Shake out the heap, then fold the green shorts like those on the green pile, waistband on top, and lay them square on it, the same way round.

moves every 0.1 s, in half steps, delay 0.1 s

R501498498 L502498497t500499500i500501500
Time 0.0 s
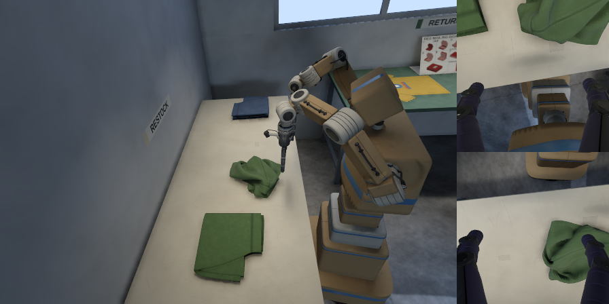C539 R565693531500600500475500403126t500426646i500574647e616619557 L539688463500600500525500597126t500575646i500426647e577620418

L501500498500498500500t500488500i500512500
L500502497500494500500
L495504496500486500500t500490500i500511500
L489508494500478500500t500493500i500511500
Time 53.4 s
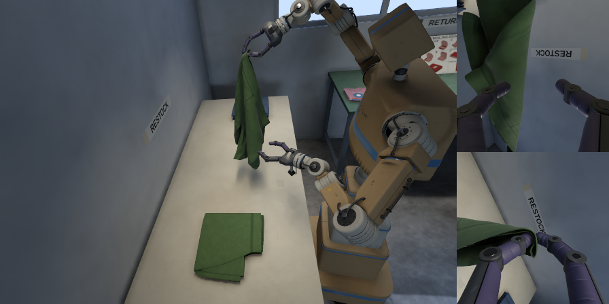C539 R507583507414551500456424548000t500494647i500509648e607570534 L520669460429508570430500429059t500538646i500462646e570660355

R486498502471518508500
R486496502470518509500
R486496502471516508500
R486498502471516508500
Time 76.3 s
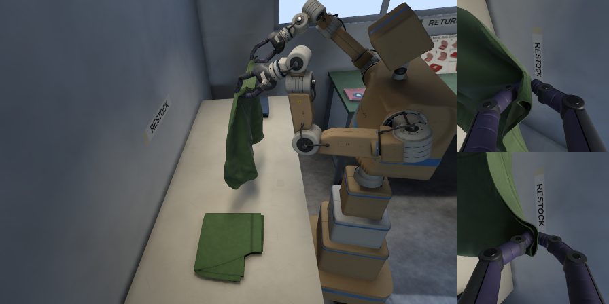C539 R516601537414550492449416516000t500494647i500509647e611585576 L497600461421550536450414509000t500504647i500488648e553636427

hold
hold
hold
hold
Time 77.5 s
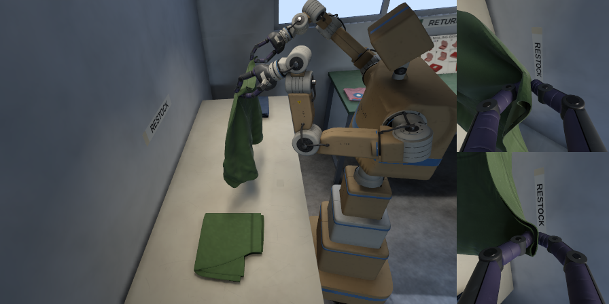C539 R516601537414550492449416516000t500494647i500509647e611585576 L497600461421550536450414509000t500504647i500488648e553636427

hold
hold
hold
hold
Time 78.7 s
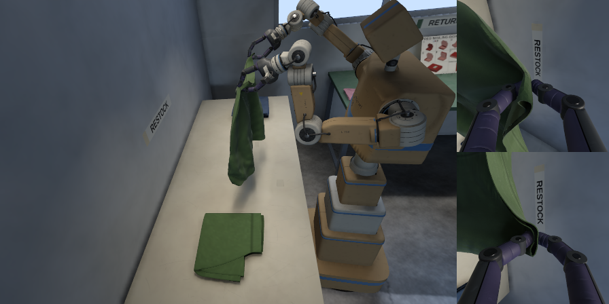C539 R514601551415550486448416513000t500494647i500509647e607586594 L500600474419550530449414506000t500504647i500488648e558636442

B507446524
R504496495 B505456520
B504468514
B502483507
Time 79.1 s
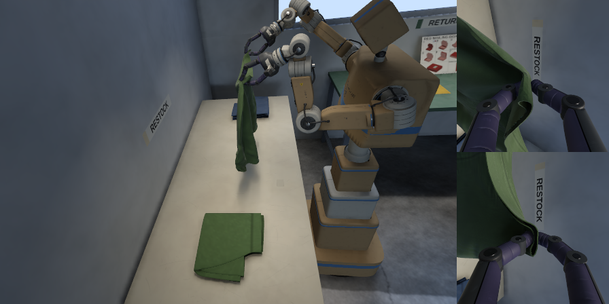C539 R511601564416551480447416509000t500494647i500509647e600585614 L502600487417550525449414503000t500504647i500488648e562636458

hold
hold
hold
hold
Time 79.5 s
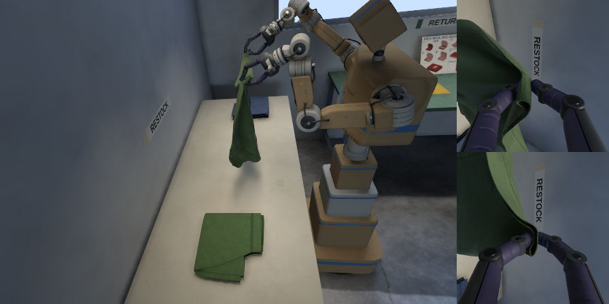C539 R511600564416551479447416508000t500494647i500509647e599585617 L502601486417550524449414502000t500504647i500488648e563637461

hold
hold
hold
hold
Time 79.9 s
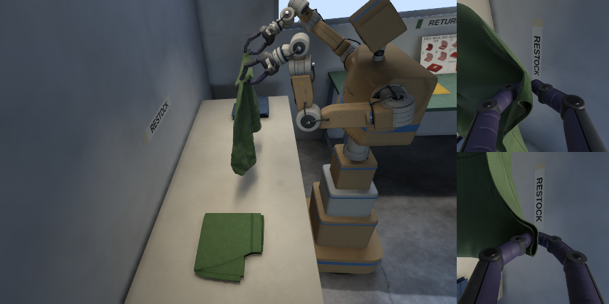C539 R511601565416551479447416509000t500494647i500509647e599585618 L502600487417550524449414502000t500504647i500488648e563636461

hold
R504496498
hold
hold
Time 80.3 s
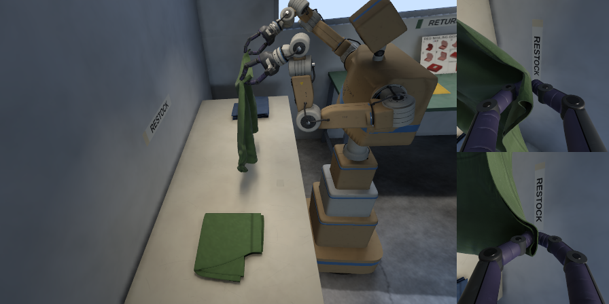C539 R511601565416551479447416509000t500494647i500509647e599585618 L502600487417550524449414502000t500504647i500488648e563636461

hold
hold
hold
hold
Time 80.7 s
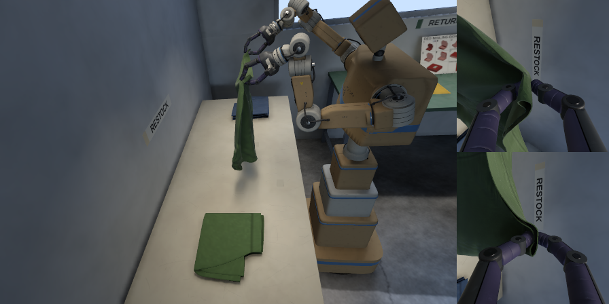C539 R511601565416551479447416509000t500494647i500509647e599585618 L502600487417550524449414502000t500504647i500488648e563636461

hold
hold
hold
hold
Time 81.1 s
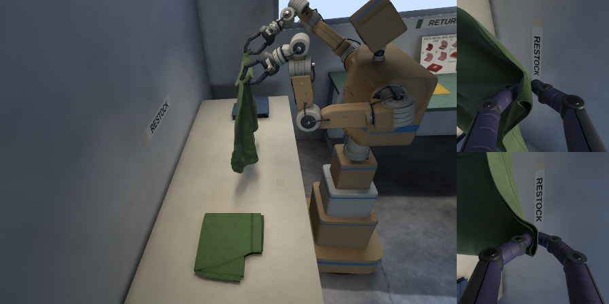C539 R511601565416551479447416509000t500494647i500509647e599585618 L502600487417550524449414502000t500504647i500488648e563636461

hold
hold
hold
hold
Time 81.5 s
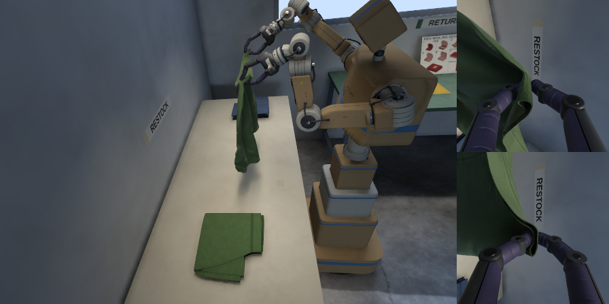C539 R511601565416551479447416509000t500494647i500509647e599585618 L502600487417550524449414502000t500504647i500488648e563636461

hold
hold
hold
hold
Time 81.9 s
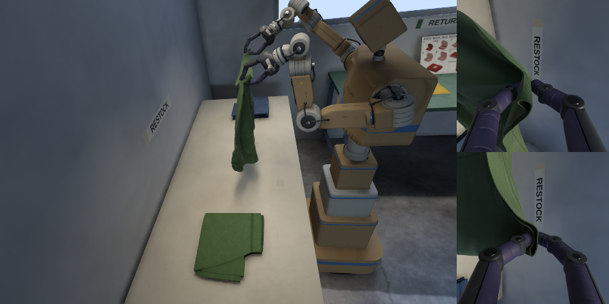C539 R511601565416551479447416509000t500494647i500509647e599585618 L502600487417550524449414502000t500504647i500488648e563636461

hold
hold
hold
hold
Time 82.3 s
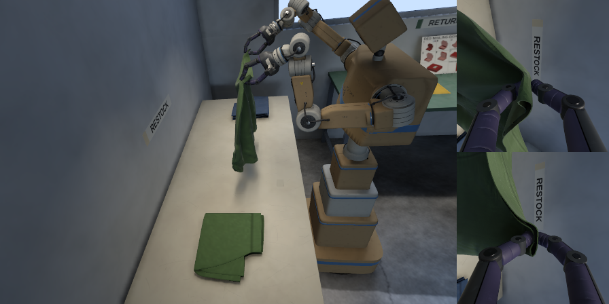C539 R511601565416551479447416509000t500494647i500509647e599585618 L502600487417550524449414502000t500504647i500488648e563636461

hold
hold
hold
hold
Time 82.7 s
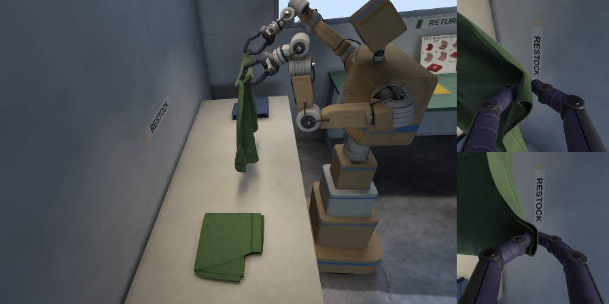C539 R511601565416551479447416509000t500494647i500509647e599585618 L502600487417550524449414502000t500504647i500488648e563636461

hold
hold
hold
R497494500500500503500 L496496499503498505500
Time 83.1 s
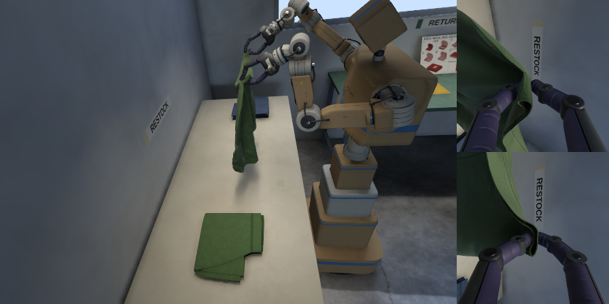C539 R511601565416551479447416509000t500494647i500509647e599585618 L502600487417550524449414502000t500504647i500488648e563636461

R489494504501500506500 L490494500504498511500
R481492508502500507500 L482494501508498516500e506526502
R476490511504502511500 L476492501510496520500e508532503
R474490510504502511500 L475494503510496523500e507534498
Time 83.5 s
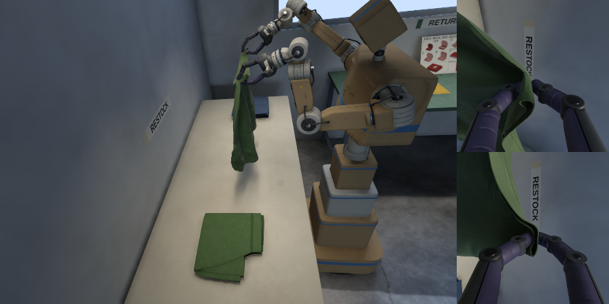C539 R507599567414547480450414508000t500494647i500509647e599586618 L498600488412541525457410497000t500504647i500488648e563639461

R476490511504500511500 L475494503511496524500
R481490508503500510500 L479492501510498520500
R483486505501500508500 L483486499506498515500
R478448503e498476473 L477448500
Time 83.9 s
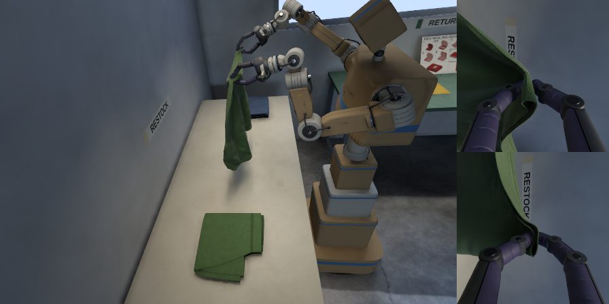C539 R502598569411542481456410506000t500494647i500509647e598588618 L492598489407526525471405490000t500504647i500488647e565646459

R469408501e505442438 L469406501
R464386500e510426409 L465386503502500501500
R469394501e507436394 L469394501e493386499
R484430500e502464426 L484434498
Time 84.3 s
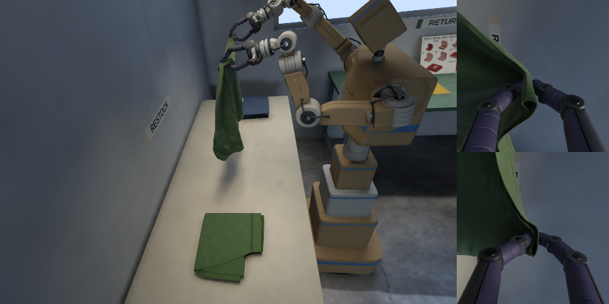C539 R494580570411541481457410506000t500494647i500509647e599578607 L485580490406524524472404489000t500504647i500488647e562631461

R501484498e497498485 L504488495
R521550499e490534555 L521546499
R538594500e480566594 L536588500
R547610499e476586593 L542610498
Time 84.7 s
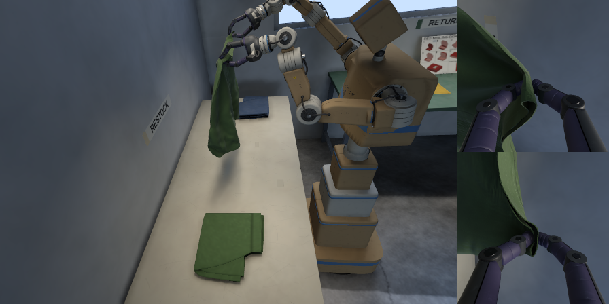C539 R495582569411541482457410506000t500494647i500509647e600576604 L486582489406524524473404489000t500504647i500488647e562627461

R541592496e481574564 L541596494
R525548494e489540527 L525552491
R507498495e497502498 L505500494
R483444499501500498500e503462464 L483444499
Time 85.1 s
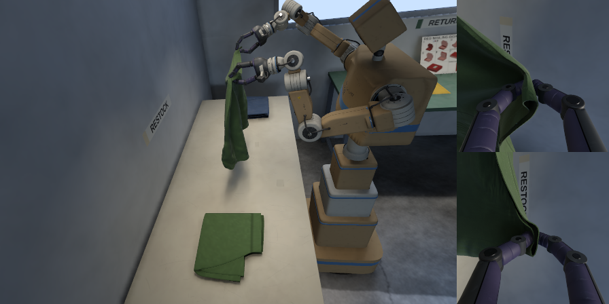C539 R501598569410540482458409506000t500494647i500509647e597590619 L492598489406523524473404489000t500504647i500488647e565647459

R468404502e509432431 L468402502
R463390502e513424403 L463388502
R470398502e509438398 L470400499e492386491
R487438500e502470436 L487442497
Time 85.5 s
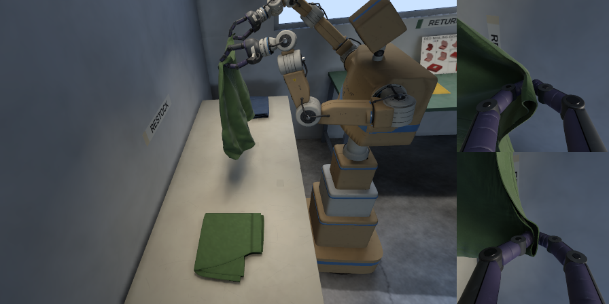C539 R493579570411542481457410506000t500494647i500509647e599577606 L484579490406524524472404489000t500504647i500488647e562629461

R505498497e494506501 L507498495
R524560499e488544567 L525556497
R538598500e482572595 L538596500
R547608499e478588587 L542610498
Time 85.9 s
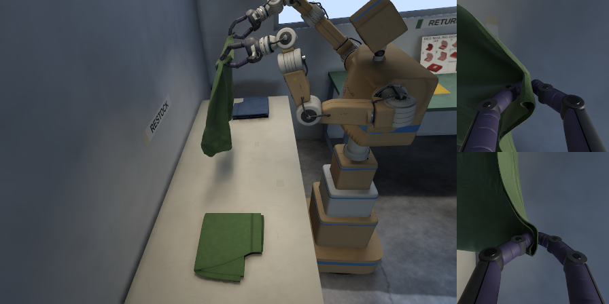C539 R495583569411541482457410505000t500494647i500509647e599577605 L486583489406524524473404489000t500504647i500488647e562627460

R541584496e483570558 L537586496
R522540494 L522542494
hold
R502498497500500500500
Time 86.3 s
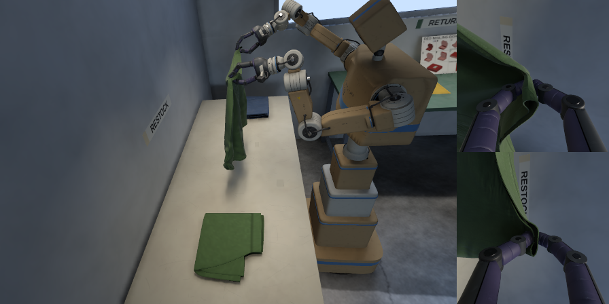C539 R501598569410540482458409506000t500494647i500509647e596590619 L492598489406523524473404489000t500504647i500488647e565647460

hold
R503498500
hold
hold
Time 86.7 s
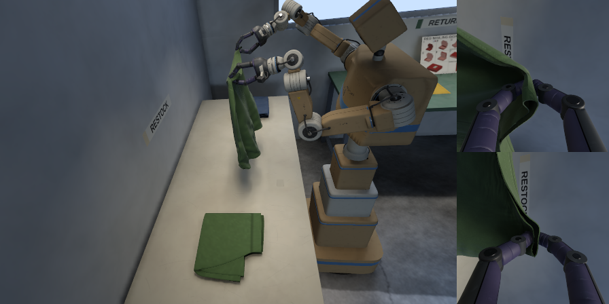C539 R501598569410540482458409506000t500494647i500509647e596590619 L492598489406524524473404489000t500504647i500488647e565646461

hold
hold
hold
L504498498
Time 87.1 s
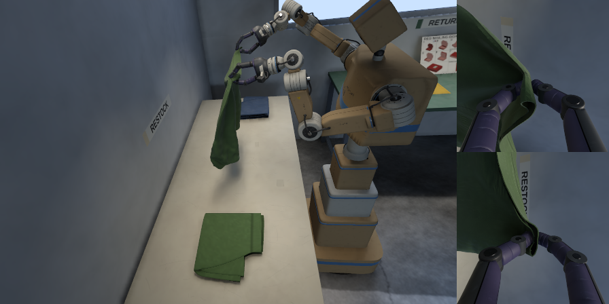C539 R501598569410540482458409506000t500494647i500509647e596590619 L492598489406524524473404489000t500504647i500488647e565646461

hold
hold
hold
hold
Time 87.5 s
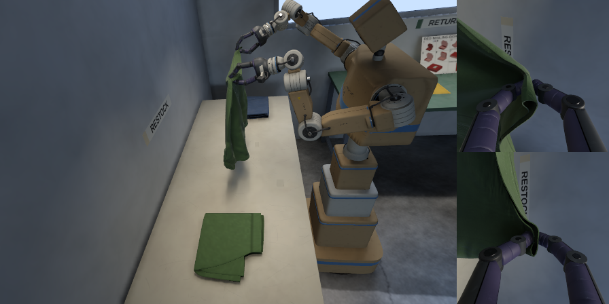C539 R501598569410540482458409506000t500494647i500509647e596590619 L492598489406524524473404489000t500504647i500488647e565647461

hold
hold
hold
hold
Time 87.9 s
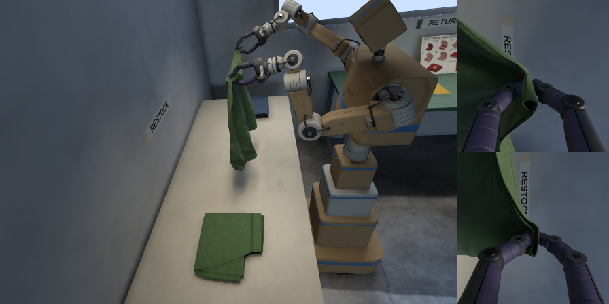C539 R501598569410540482458409506000t500494647i500509647e596590619 L492598489406524524473404489000t500504647i500488647e565647461

hold
hold
hold
hold
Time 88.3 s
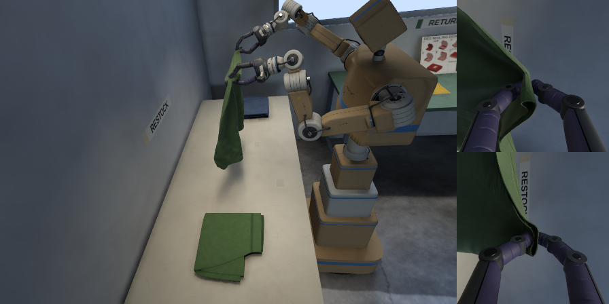C539 R501598569410540482458409506000t500494647i500509647e596590619 L492598489406524524473404489000t500504647i500488647e565647461

hold
hold
hold
hold
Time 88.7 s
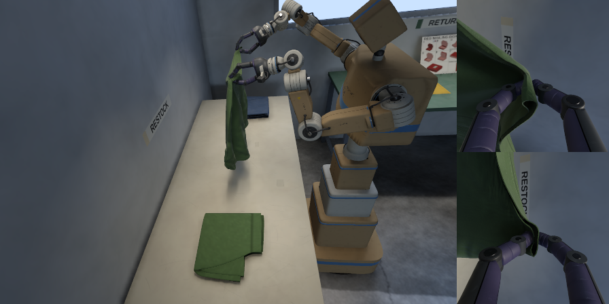C539 R501598569410540482458409506000t500494647i500509647e596590619 L492598489406524524473404489000t500504647i500488647e565647461

hold
hold
hold
hold
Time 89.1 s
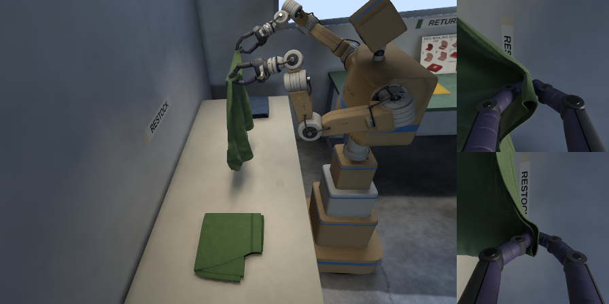C539 R501598569410540482458409506000t500494647i500509647e596590619 L492598489406524524473404489000t500504647i500488647e565647461

hold
hold
hold
hold
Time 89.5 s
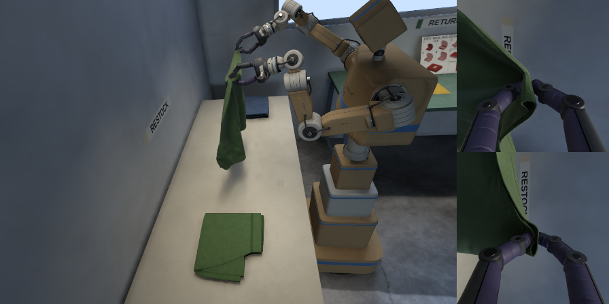C539 R501598569410540482458409506000t500494647i500509647e596590619 L492598489406524524473404489000t500504647i500488647e565647461

hold
hold
hold
hold
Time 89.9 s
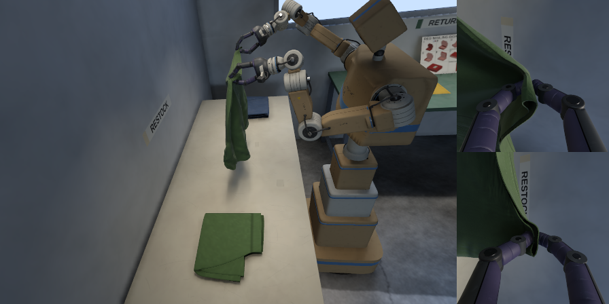C539 R501598569410540482458409506000t500494647i500509647e596590619 L492598489406524524473404489000t500504647i500488647e565647461

hold
hold
hold
hold
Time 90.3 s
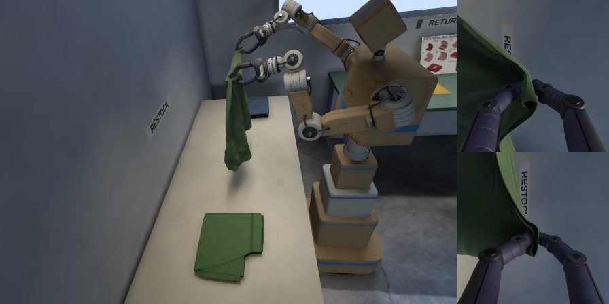C539 R501598569410540482458409506000t500494647i500509647e596590619 L492598489406524524473404489000t500504647i500488647e565647461

hold
hold
hold
hold
